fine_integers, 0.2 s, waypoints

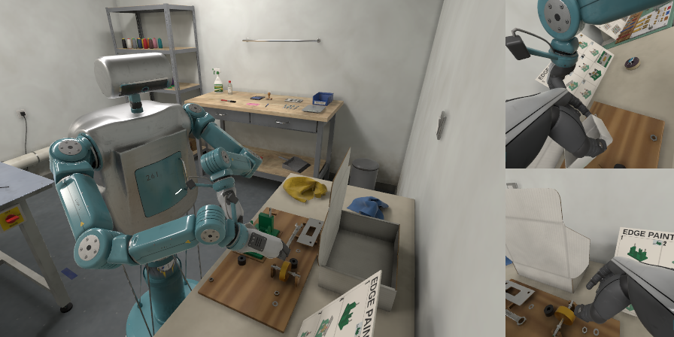R 622 -36 182, -8 61 -79, 99 13 0, 22, tips 15 21 125, 15 72 125, 6 44 74. L 481 -48 178, 0 -1 -100, -93 38 -1, 30, tips 15 -16 124, 15 -77 125, 6 -45 63. Base. Camera 907 -539 721, -52 73 -45, 82 57 -2
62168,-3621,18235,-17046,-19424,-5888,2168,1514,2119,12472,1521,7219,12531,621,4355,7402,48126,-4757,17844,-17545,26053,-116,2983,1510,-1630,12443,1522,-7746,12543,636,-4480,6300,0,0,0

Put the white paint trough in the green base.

62169,-3614,18235,-17053,-19427,-5882,2122,1532,2127,12475,1482,7185,12548,616,4354,7413,47515,40,20542,-19499,24571,54,1468,1618,-3551,12129,1703,-5826,12211,635,-4431,6362,-7,11,0
